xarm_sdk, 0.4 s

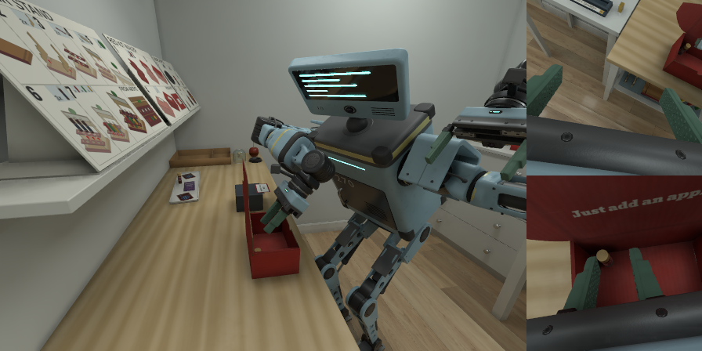R 544 79 124, 64 -19 -74, -28 -96 0, 34. L 285 376 338, 74 0 -67, -5 -100 -4, 110. Base. Camera 812 565 478, -44 -83 -35, -88 47 -1
right.set_servo_cartesian([544.2, 79.0, 124.3, 179.8, -42.1, -15.9])
right.set_gripper_position(265)
left.set_servo_cartesian([284.5, 375.8, 337.9, -176.2, -47.8, -5.4])
left.set_gripper_position(850)
base.move(0.0, 0.0, 0.0)

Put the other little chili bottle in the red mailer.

right.set_servo_cartesian([482.1, -1.2, 126.8, 179.5, -41.9, -17.2])
right.set_gripper_position(317)
left.set_servo_cartesian([284.7, 375.3, 337.9, -176.1, -47.7, -5.4])
base.move(-0.1, -0.1, 0.0)
